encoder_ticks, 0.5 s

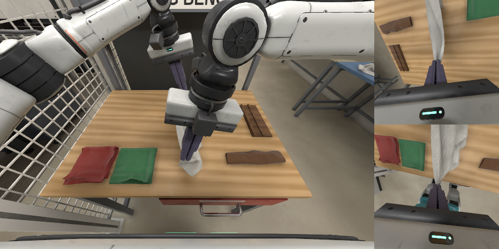R joints 109 25 -89 117 115 -78 91, 302 2 1081, -10 21 -97, 0 -98 -21, 2. L joints 96 11 -75 62 93 -94 -128, 570 14 1104, 7 -23 -97, 0 97 -23, 2. Torso joints 406. Base. Head 0 49. Camera 148 0 1373, 66 0 -75, 0 -100 0
3287,2330,1037,3383,3354,1165,3087,2,3143,2177,1190,2748,3109,979,593,2,406,0,0,2048,2048,2602

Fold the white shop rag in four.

3316,2523,1114,3445,3449,1115,2997,2,3177,2078,1225,2651,3113,999,609,2,407,0,0,2048,2048,2601
